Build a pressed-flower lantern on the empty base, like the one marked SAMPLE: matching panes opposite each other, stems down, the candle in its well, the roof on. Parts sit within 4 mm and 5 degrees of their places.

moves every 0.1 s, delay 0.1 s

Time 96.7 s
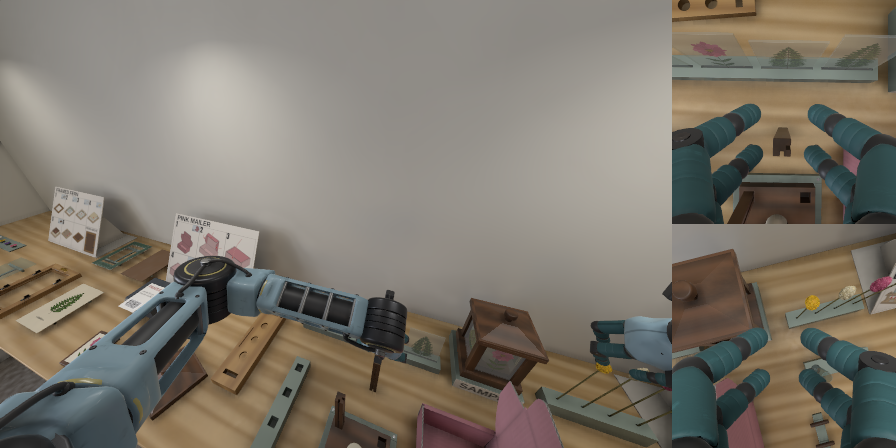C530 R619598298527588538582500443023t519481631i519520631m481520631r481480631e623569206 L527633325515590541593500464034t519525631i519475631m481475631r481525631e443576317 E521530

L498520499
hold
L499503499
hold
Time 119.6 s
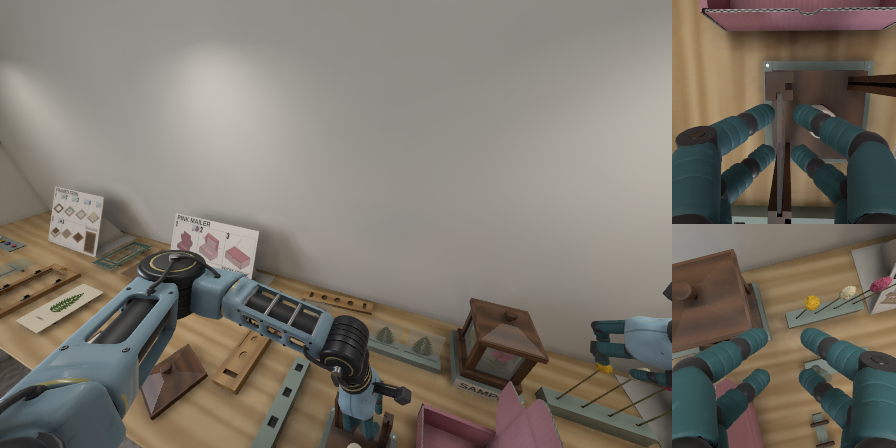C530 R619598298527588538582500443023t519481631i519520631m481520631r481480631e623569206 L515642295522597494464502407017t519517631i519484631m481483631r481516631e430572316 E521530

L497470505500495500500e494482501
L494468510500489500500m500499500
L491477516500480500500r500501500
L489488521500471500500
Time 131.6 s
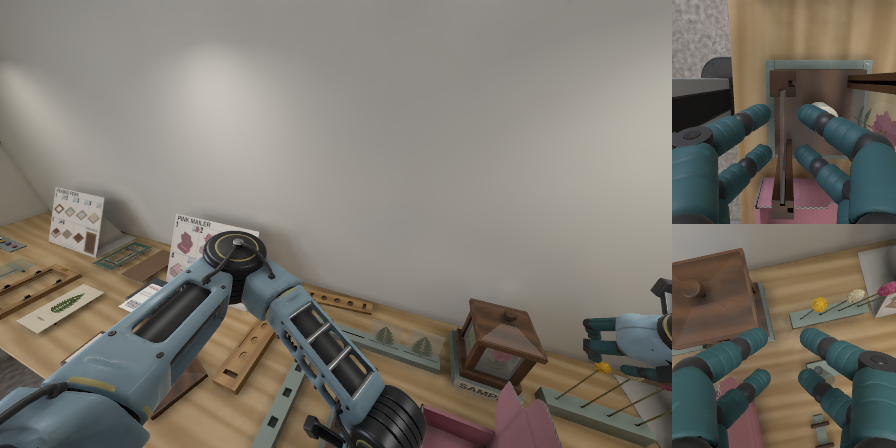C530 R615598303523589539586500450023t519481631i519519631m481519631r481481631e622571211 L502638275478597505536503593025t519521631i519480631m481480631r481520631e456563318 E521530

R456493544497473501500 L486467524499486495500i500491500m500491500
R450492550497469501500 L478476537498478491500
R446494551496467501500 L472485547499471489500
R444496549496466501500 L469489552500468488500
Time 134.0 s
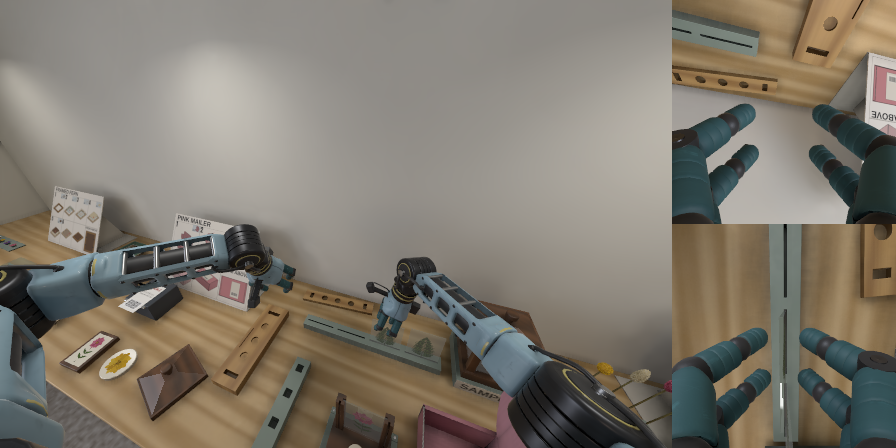C530 R535647349479598508535500594023t519480631i519519631m481519631r481481631e565582271 L459616360506588546401501513041t519529631i519471631m481471631r481529631e392561292 E521530

hold
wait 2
R502499497 L502499498
hold
hold
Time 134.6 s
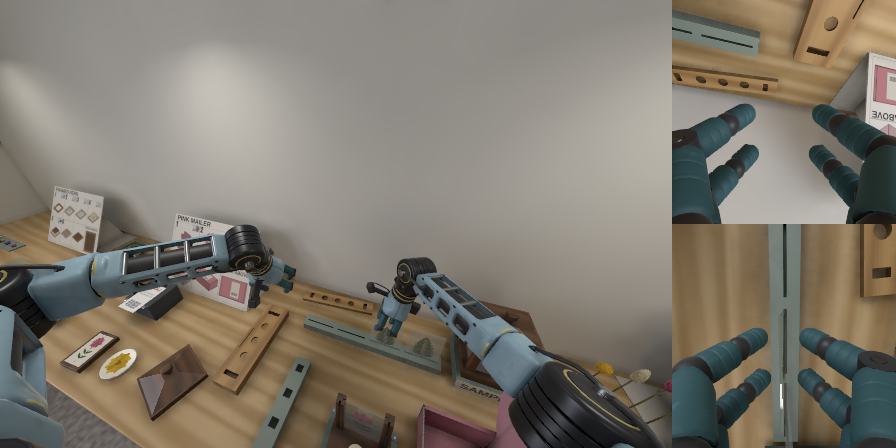C530 R536647349479598508536500593023t519480631i519519631m481519631r481481631e566582271 L460616360506588546401501513041t519529631i519471631m481471631r481529631e392561292 E521530

hold
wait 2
R500499499t500505500i500495500m500496500r500504500
hold
R501499499t500505500m500496500r500504500
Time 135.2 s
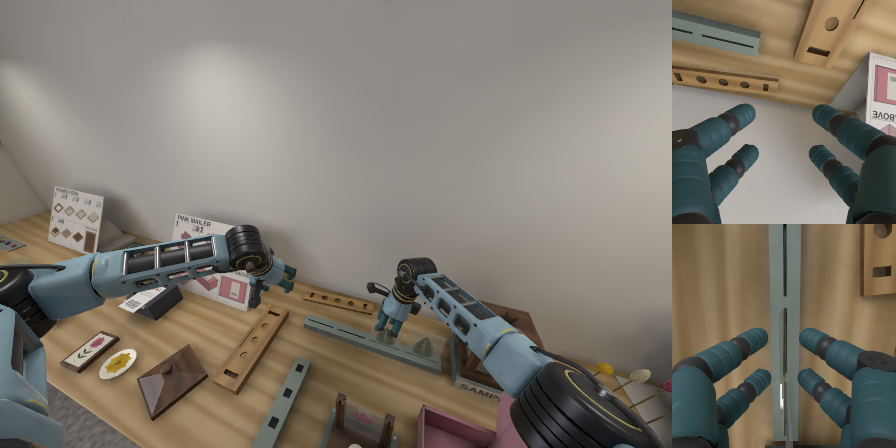C530 R535647349479598508536500593021t519482631i519518631m481518631r481482631e566582271 L460616360506588546401501513041t519529631i519471631m481471631r481529631e392561292 E521530

Rt500505500i500495500m500496500r500504500
Rt500505500m500496500r500504500
Rt500505500i500495500m500496500r500504500
Rt500505500i500495500m500496500r500504500
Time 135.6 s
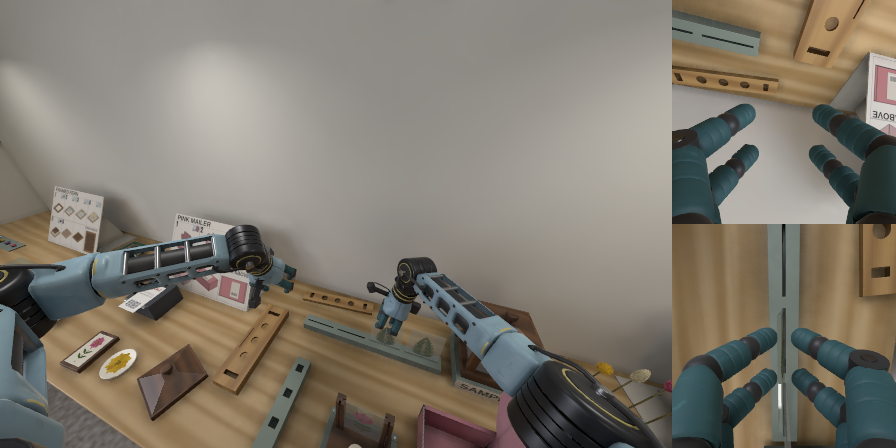C530 R536647350479597508535500593007t519489631i519512631m481513631r481488631e565582271 L460616360506588546401501513041t519529631i519471631m481471631r481529631e392561292 E521530

Rt500505500i500495500m500496500r500504500
Rt500505500i500495500m500496500r500504500
Rt499500500i500501500m500496500r500504500
Rt499502499i500498499m500499500
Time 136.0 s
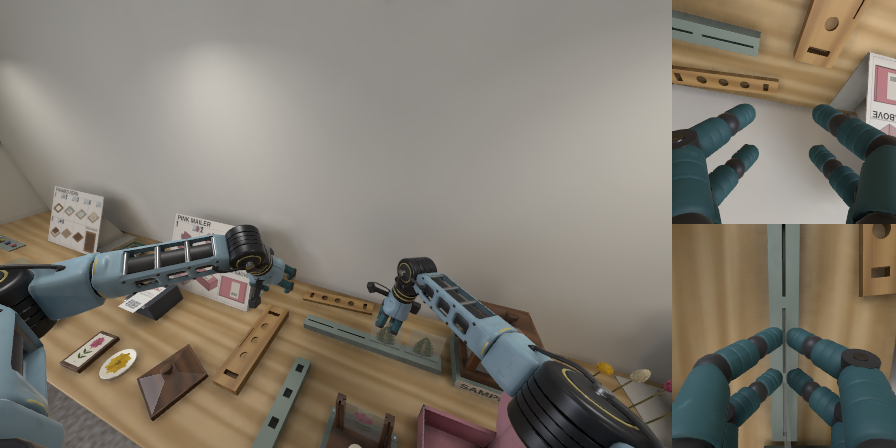C530 R536647350479597508535500593000t519493632i519509632m481509631r481491631e565582271 L460616360506588546401501513041t519529631i519471631m481471631r481529631e392561292 E521530

Rt500513494i500481491m500484492r500515492
Rt500523486i500467478m500470480r500529480
Rt500529480i500459467m500461468r500537469
R500498498t500527481m500462469
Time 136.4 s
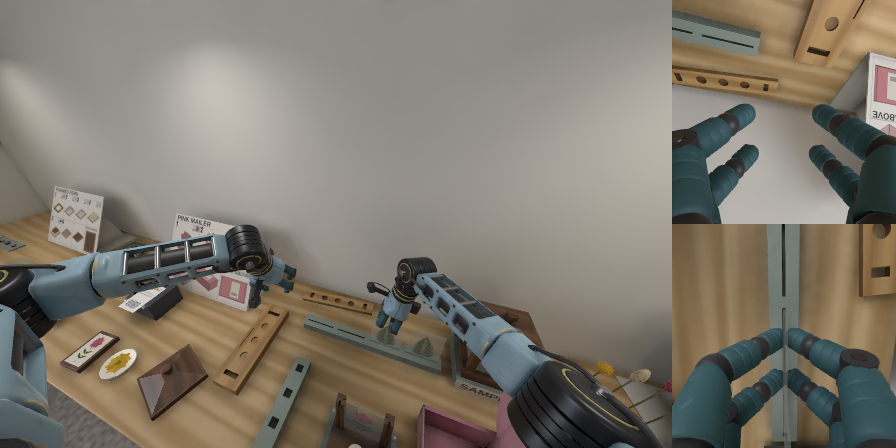C530 R536647349479597508535500593000t519495630i519508631m481507630r481495630e565582271 L460616360506588546401501513041t519529631i519471631m481471631r481529631e392561292 E521530

R500489497
R500478497m500463470r500536471
R500469496
R498463493500502500500
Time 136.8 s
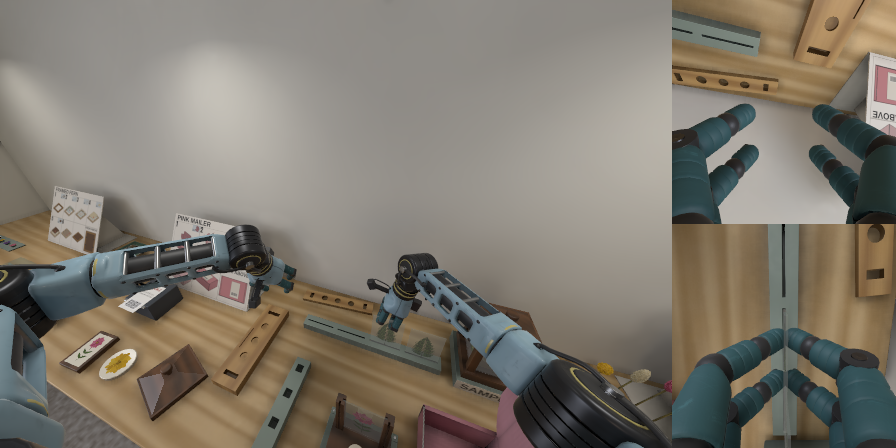C530 R535641349479597508536499593000t519495630i519507631m481507630r481495630e568580271 L460616360506588546401501513041t519529631i519471631m481471631r481529631e392561292 E521530

R494459485500511500500e524497495
R490455476500521500500
R486452467500530501500
R483450462499534501500e518498495 Le502495502
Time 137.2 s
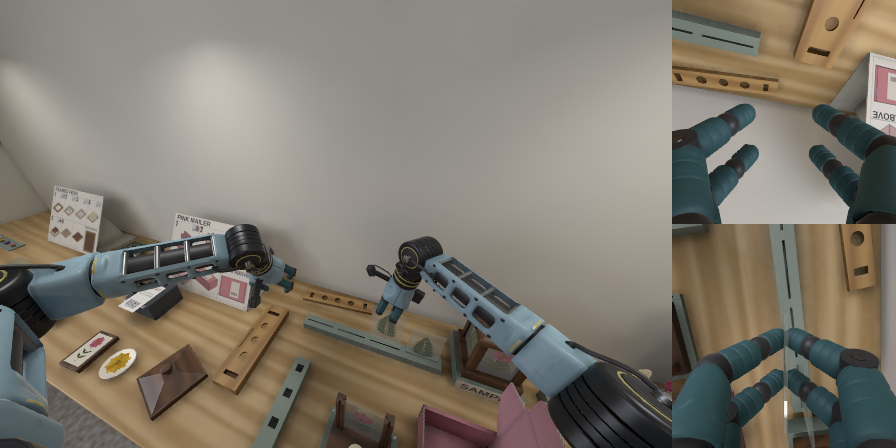C530 R532625343482597514555499583000t519495630i519507631m481507630r481495630e579579268 L460615360506588546401501513041t519529631i519471631m481471631r481529631e392561292 E521530

R480451459499535501500e516494495
R478455458499536501500
R476463455499536500500
R472471452499536500500e496491504
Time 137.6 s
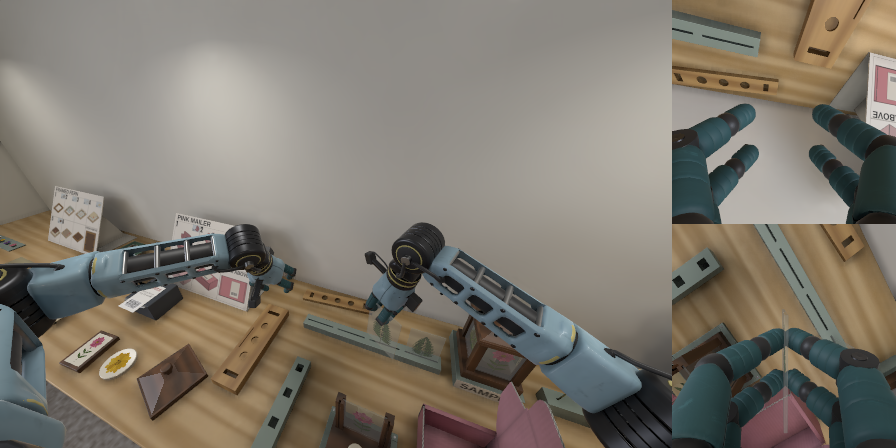C530 R524608328489597520586499551000t519495630i519507631m481507630r481495630e584577267 L460615360506588546401501513041t519529631i519471631m481471631r481529631e392560292 E521530

R468481449499536501500e495482506
R466489446499536501500e492474508
R464495444499536501500e487467510
R463498444499536500500e478463512
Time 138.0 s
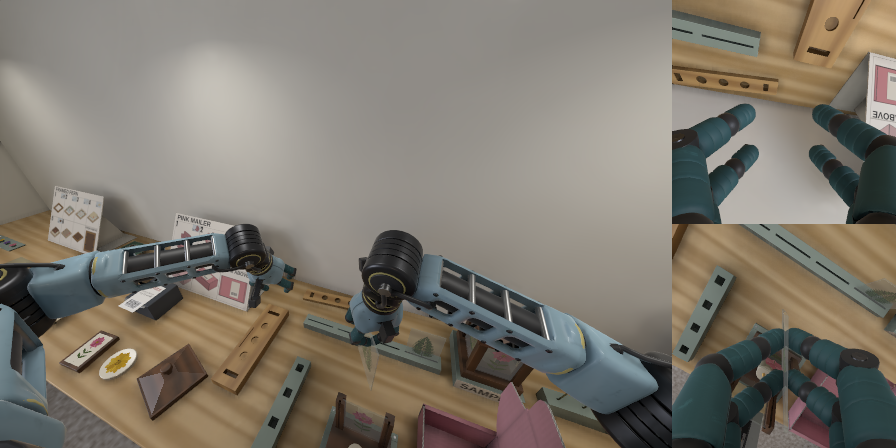C530 R512603310498597524600500508000t519495630i519507631m481507630r481495630e582569269 L460615360506588546401501513041t519529631i519471631m481471631r481529631e392561293 E521530

R464501446499535500500e472460511 Le502498501
R468502451499532500500e470466509
R477506463498523501500e475481506
R487510476499514501500
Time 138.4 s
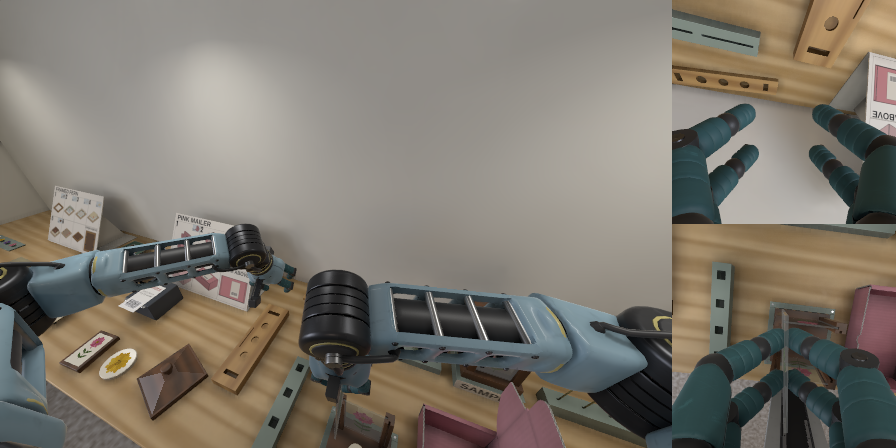C530 R501604294507597523596500472000t519495630i519508631m481507630r481495630e575559272 L460615360506588546401501513041t519529631i519471631m481471631r481529631e392560293 E521530

R494508488
hold
hold
R500500498499500500500
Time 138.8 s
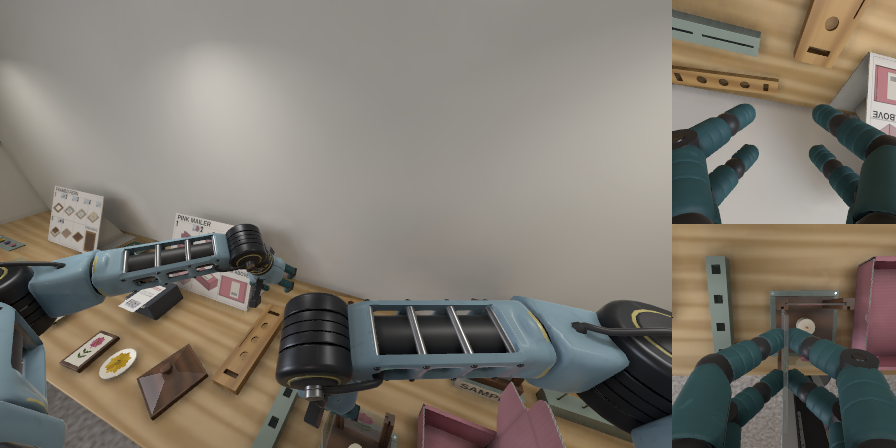C530 R499606290508597522594500465000t519495630i519508631m481507630r481495630e570558273 L460615360506588546401500513041t519529631i519471631m481471631r481529631e392560293 E521530

hold
hold
R500500501500500498500
R499501502499499497500t500526483i500460466m499463469
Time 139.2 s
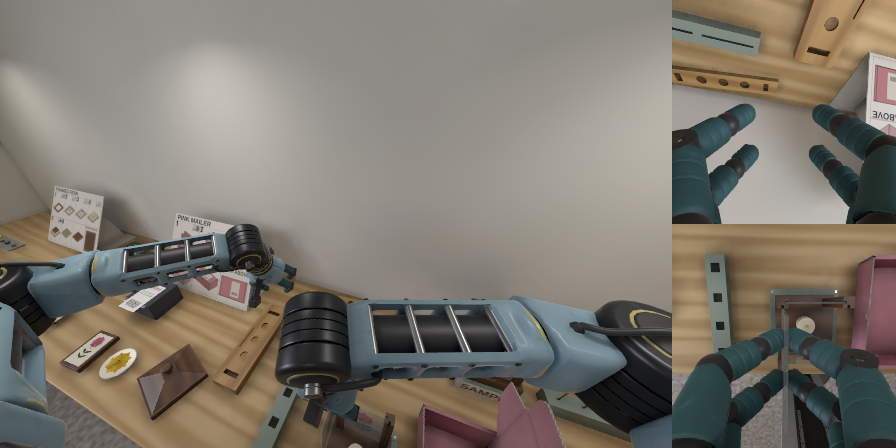C530 R498607290509597521594499465000t519495630i519508631m481507630r481495630e570558273 L460615360506588546401501513041t519529631i519471631m481471631r481529631e392560293 E521530

R498502502
R499503500
R500504499
R501505499
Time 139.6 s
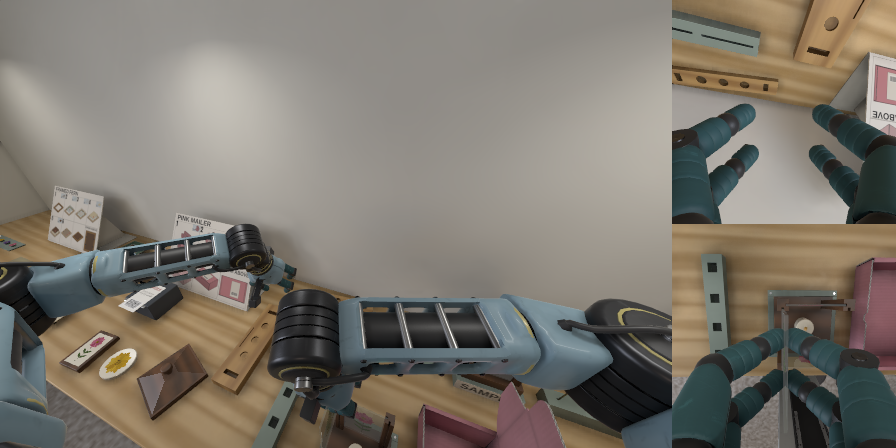C530 R498608291511597520594497465000t519495630i519507631m481507630r481495630e568558273 L460615360506588546401501513041t519529631i519471631m481471631r481529631e393560293 E521530

R501506499
R501507499
hold
hold
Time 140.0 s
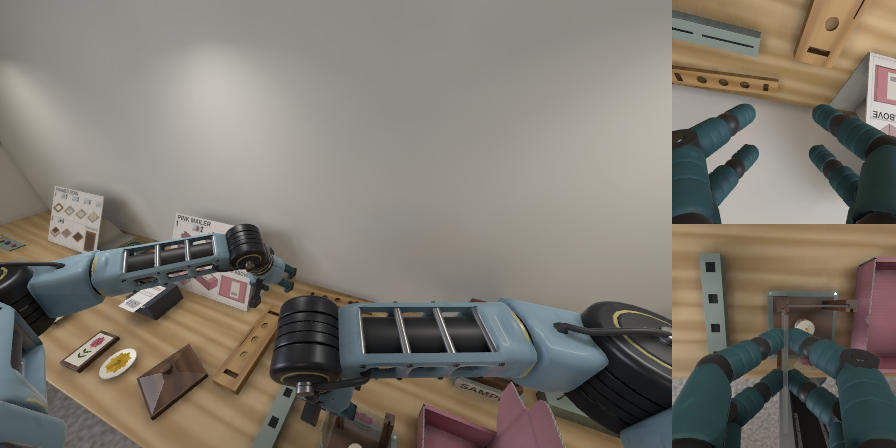C530 R498610291511597520594497465000t519495630i519507631m481507630r481495630e568559274 L460615360506588546401500513041t519529631i519471631m481471631r481529631e392560293 E521530

hold
R501508498
R501518498
R501528498
R501533498
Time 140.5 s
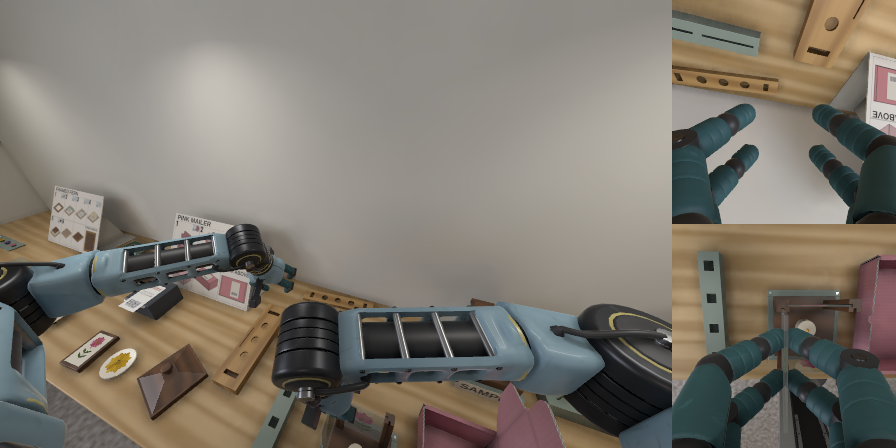C530 R498613291510597520594497465000t519495630i519507631m481507630r481495630e568560274 L460615360506588546401501513041t519529631i519471631m481471631r481529631e392560293 E521530

R500536498
R500537498
R501537499
R501536499
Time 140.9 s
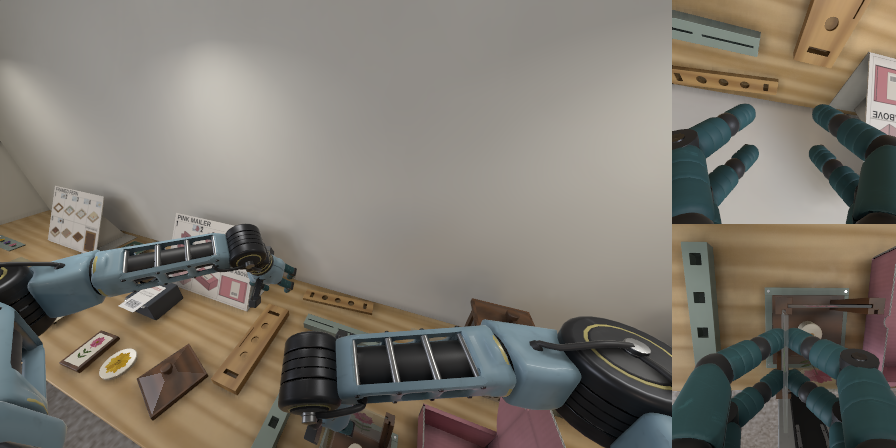C530 R498628291511597520594497465000t519495630i519507631m481507630r481495630e568567274 L460615360506588546401500513041t519529631i519471631m481471631r481529631e392560293 E521530

R501530498
R501523498
R501517498
R500513498
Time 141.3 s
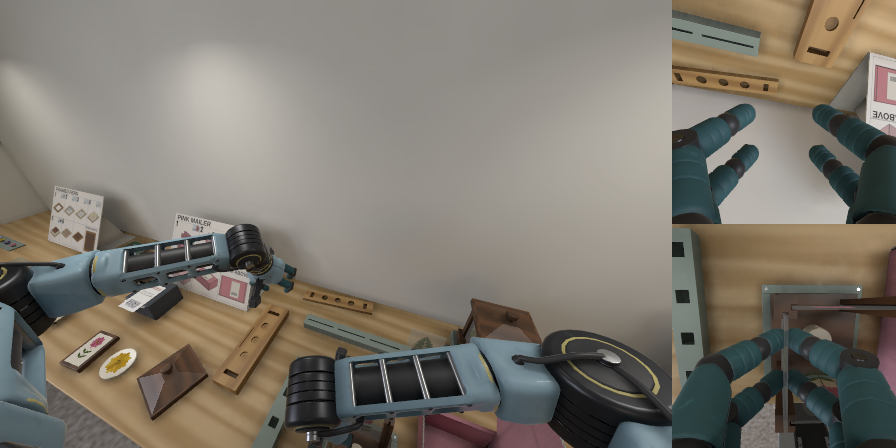C530 R498638291511597520594497465000t519495630i519507631m481507630r481495630e567571273 L460615360506588546401500513041t519529631i519471631m481471631r481529631e392560293 E521530

R500508498
hold
hold
Rt501520488i499467477m499470479r499529480
Rt500507497i500488495m500489495r500511495
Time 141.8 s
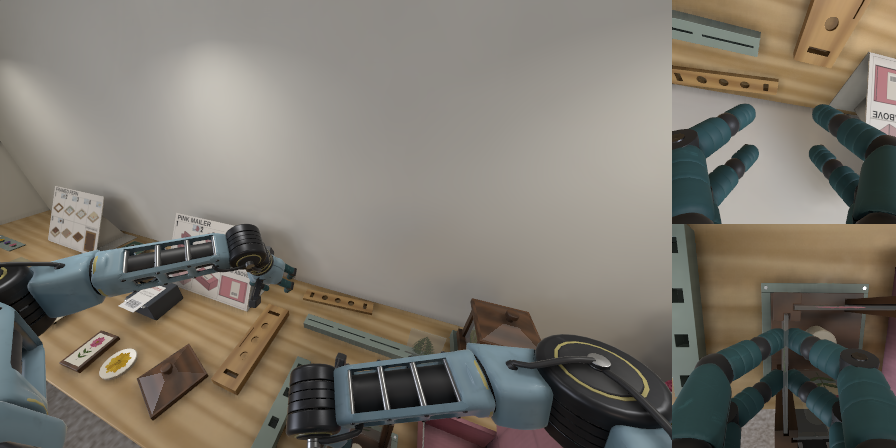C530 R498642291511597520594497465000t519495631i519508631m481508630r481494630e567572273 L460615360506588546401500513041t519529631i519471631m481471631r481529631e392560293 E521530

Rt500499500i500501500m500501500r500499500
Rt500497500i500503500m500503500r500497500
Rt500495500i500505500m500504500r500495500
Rt500492500i500506499m500507500r500493500
Ri500504499
R501499499i500502500m500502501
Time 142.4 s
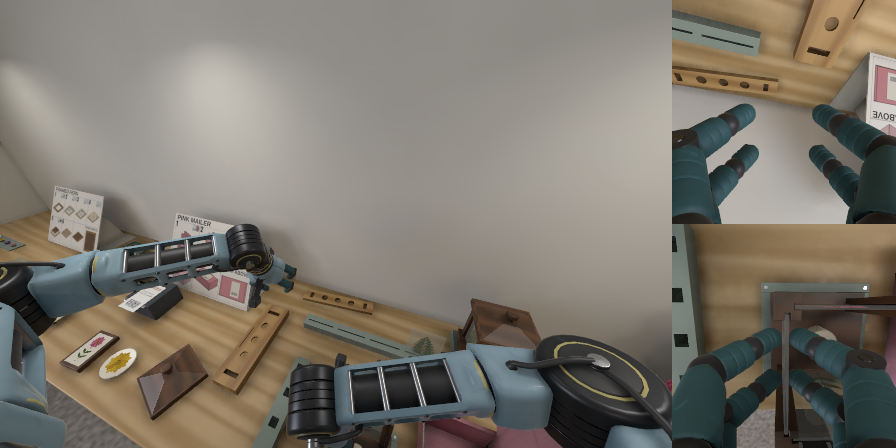C530 R498642291510597520594497465010t519488631i519514631m481513631r481488630e567572273 L460615360506588546401500513041t519529631i519471631m481471631r481529631e392560293 E521530

R501497499t500495500i500505500m500504500r500494500
R501489499m500504500
R502478500500501499500
R508470504500505499500
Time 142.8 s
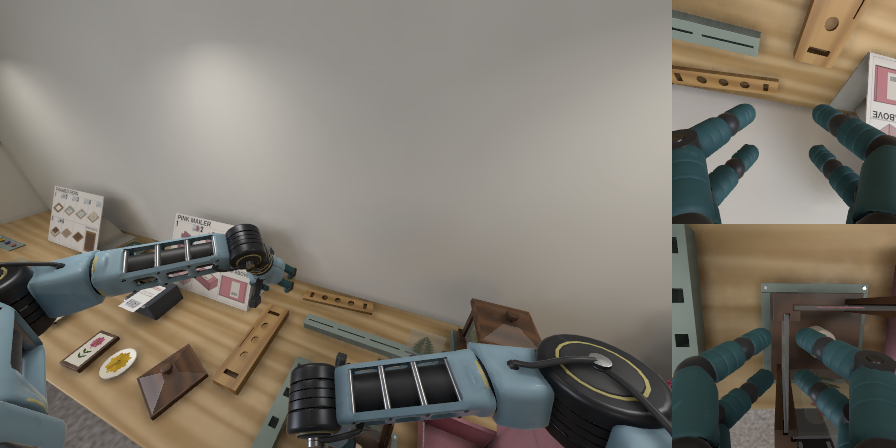C530 R498641291510597520594497465019t519483631i519518631m481517631r481483630e567572273 L460615360506588546401500513041t519529631i519471631m481471631r481529631e392560293 E521530

R517468510500511500500t500499500
R531477520500521500500
R543490529501529501500
R550499535501534500500
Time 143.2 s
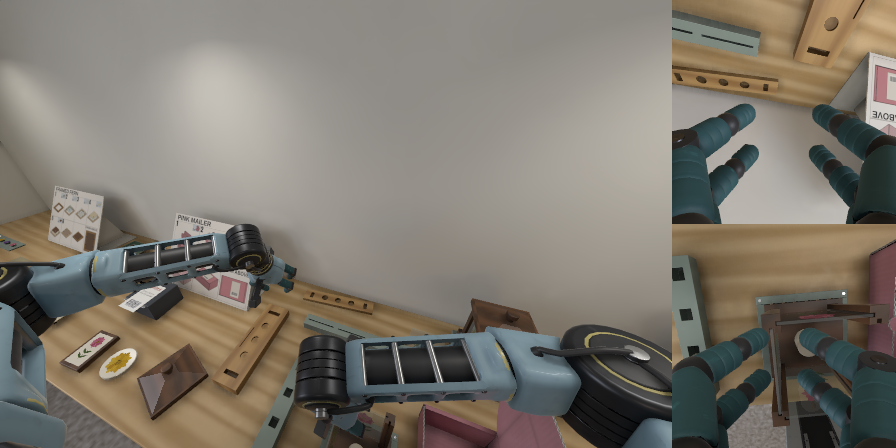C530 R506630297514597518586497449022t519481631i519519631m481519631r481481630e574567272 L460615360507588546401501513041t519529631i519471631m481471631r481529631e393560293 E521530

R552502536501536500500
R552502536501536500500
R552502536501536500500
R553502536501535500500
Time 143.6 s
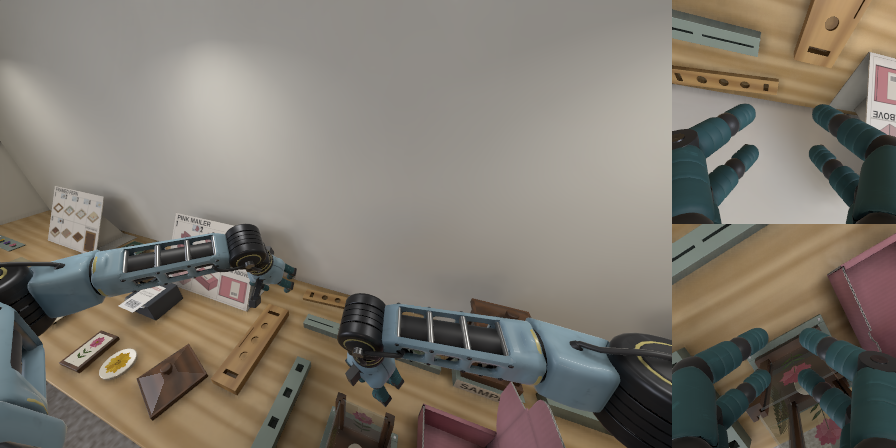C530 R524631310520597511555498417022t519481631i519519631m481519631r481481630e582568269 L460615360506588546401500513041t519529631i519471631m481471631r481529631e392560292 E521530

R553501536501535500500
R553502536501536500500
R553502536502536499500
R553502536502536499500
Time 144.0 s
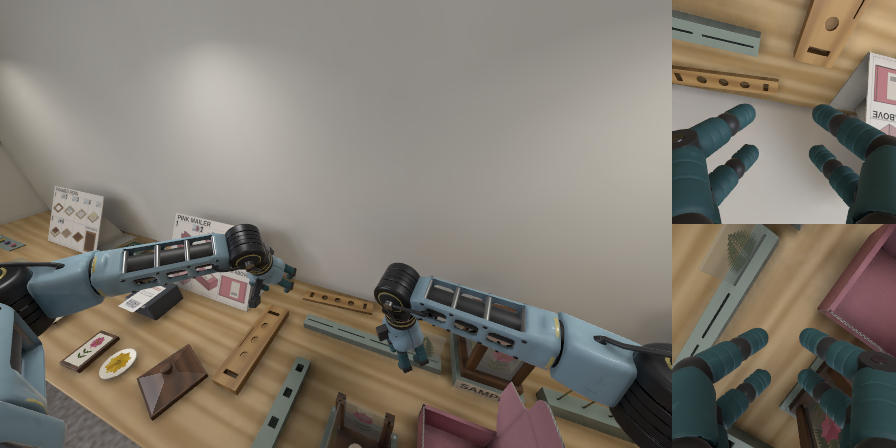C530 R544632323522598501513498401022t519481631i519519631m481519631r481481630e585568268 L460615360506588546401500513041t519529631i519471631m481471631r481529631e392560293 E521530

R550503535502534499500
R542508529502529499500
R532515522502522499500
R520522513502513499500
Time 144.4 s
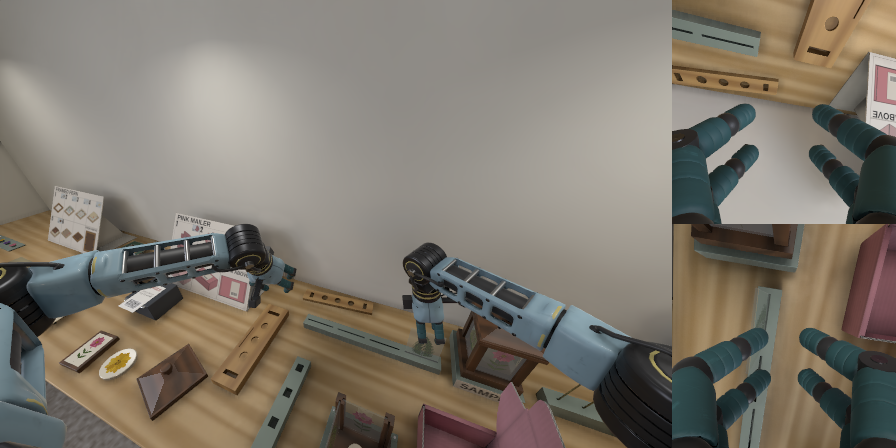C530 R561634335521597493472499404022t519481631i519519631m481519631r481481630e580570270 L460615360506588546401500513041t519529631i519471631m481471631r481529631e392560292 E521530

R510528506
R504528501
R501524499501500500500
R500515499
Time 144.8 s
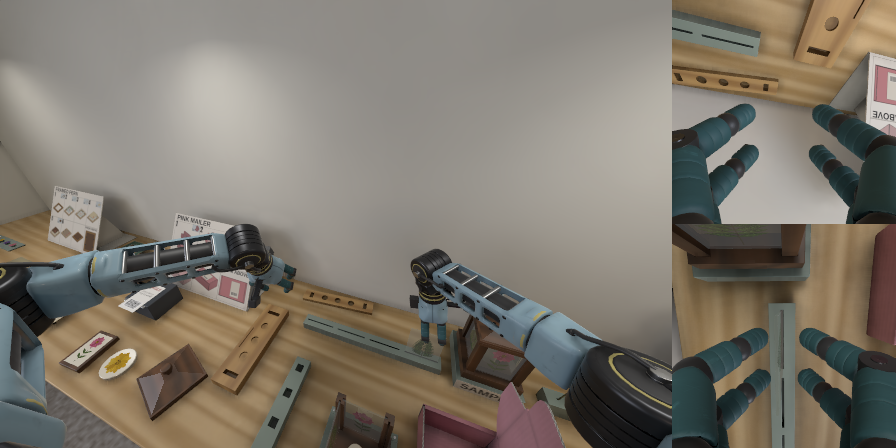C530 R565643338521597492464500407022t519481631i519519631m481519631r481481630e576575270 L460615360506588546401500513041t519529631i519471631m481471631r481529631e392560292 E521530

R500507498
hold
hold
hold
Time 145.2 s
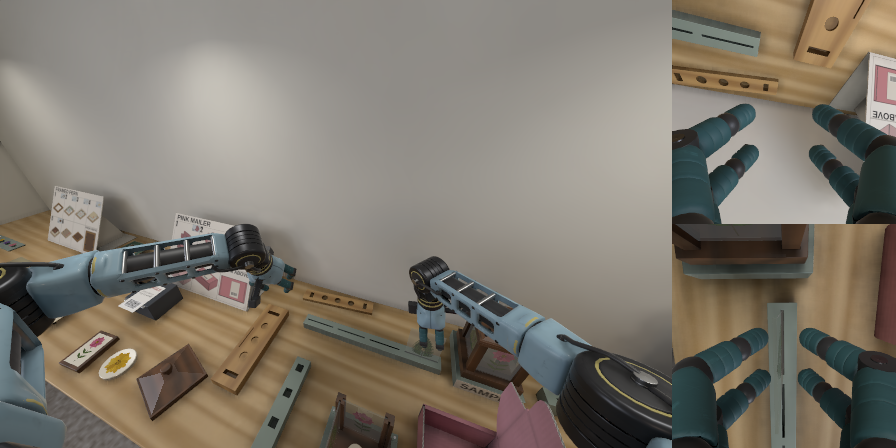C530 R565646338521597492464500407022t519481631i519519631m481519631r481481630e575576270 L460615360506588546401500513041t519529631i519471631m481471631r481529631e392560292 E521530

R499499500
R498500501t500504500i500496500m500496500r500504500
R498500501
Rt500504500i500496500m500496500
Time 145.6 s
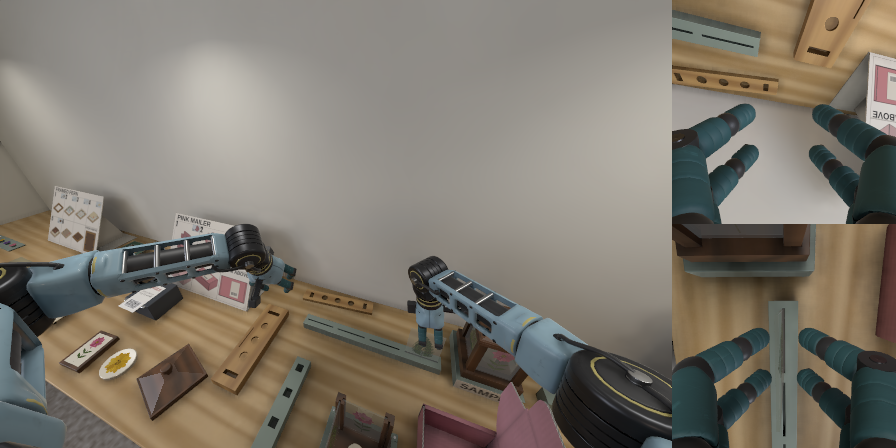C530 R564646339521597492464500407017t519484631i519517631m481517631r481484630e574576271 L460615360506588546401500513041t519529631i519471631m481471631r481529631e392560292 E521530

Rt500504500i500496500m500496500r500503500
Rt500504500i500496500m500496500r500503500
Rt500504500i500496500m500496500r500503500
Rt500504500i500496500m500496500r500503500
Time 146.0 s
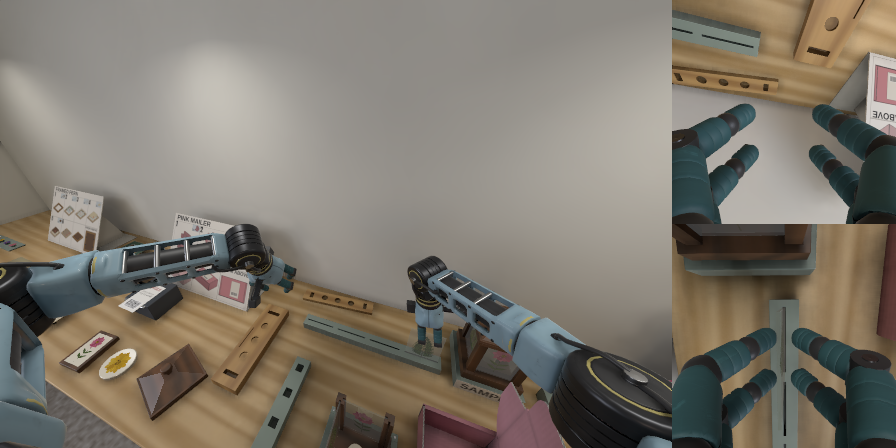C530 R564646339521597492464500407008t519488631i519512631m481512631r481487630e573576271 L460615360506588546401500513041t519529631i519471631m481471631r481529631e392560292 E521530

Rt500504500i500496500m500496500r500503500
Rt500504500i500496500m500496500r500503500
Rt500504500i500496500m500496500r500498500
Rt500499500i500498500m500500501r500498501
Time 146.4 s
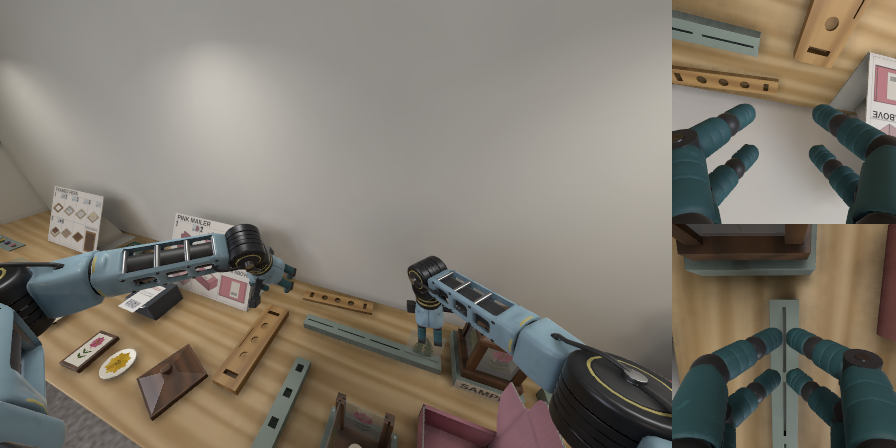C530 R564646339521597492464500407000t519492631i519509631m481509631r481489630e574576271 L460615360506588546401501513041t519529631i519471631m481471631r481529631e392560292 E521530

Rt500510494i500485492m500485492r500515493
Rt500521487i500470480m500470480r500531482
Rt500528481i500463469m500463469r500537471
R500497498t500526482i500464470m500464470r500535473
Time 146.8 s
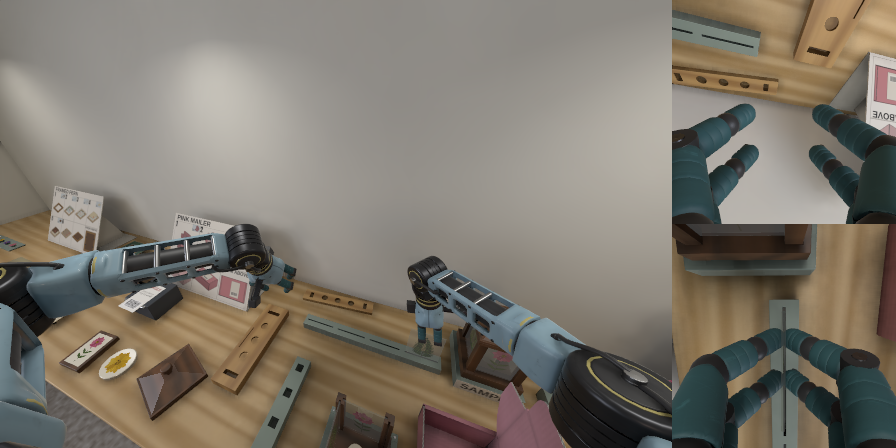C530 R564647339521597492465500407000t519494630i519506630m481506630r481493629e573576271 L460615360506588546401500513041t519529631i519471631m481471631r481529631e392560292 E521530

R500488498t500526483i500464471m500464471r500534474
R501478498
R500469497
R497464493500498500500
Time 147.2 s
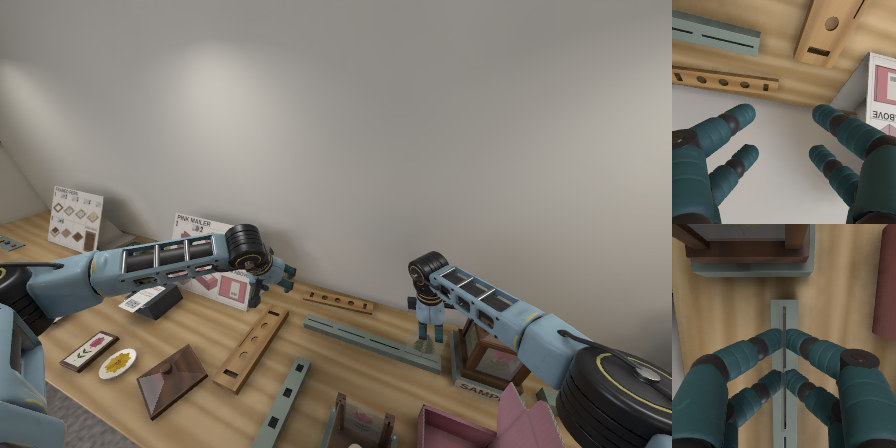C530 R564640339521597492465500407000t519494629i519506630m481506630r481493629e576573270 L460615360506588546401501513041t519529631i519471631m481471631r481529631e392560292 E521530

R491459486500489500500
R485456478500479500500
R480453470499470500500
R476451464499466500500
